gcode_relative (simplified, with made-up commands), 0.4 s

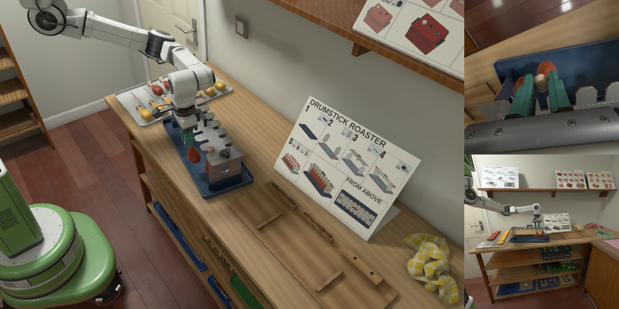R 514 -497 1070, -1 1 -100, 24 97 0, 23. Base. Camera 24 -1334 1905, 46 56 -68, 77 -63 0

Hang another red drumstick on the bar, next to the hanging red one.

G91 G1 X5.6 Y-7.5 Z-1.3 A0.0 B0.0 C0.0 S17.4
